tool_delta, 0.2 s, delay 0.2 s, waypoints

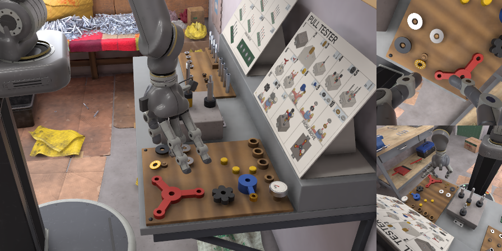R -59 611 844, 1 100 -2, 61 -2 -79, 48, tips 0 -44 176, 30 124 157, 0 28 178, -30 125 157. Camera 716, 0 55 84, 100 0 0

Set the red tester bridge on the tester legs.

R500500499500500500486t500508500i500501500m500492500r500500500
